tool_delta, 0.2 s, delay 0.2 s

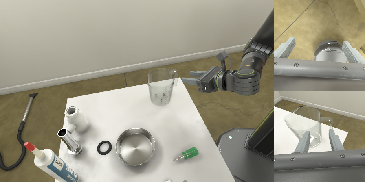R 167 471 502, -63 43 65, 73 3 68, 42. L 504 532 -241, 0 100 0, -82 0 58, 110. Camera 640, -7 73 68, 100 9 0

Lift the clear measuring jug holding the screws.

R469531523484511508500 L500500500
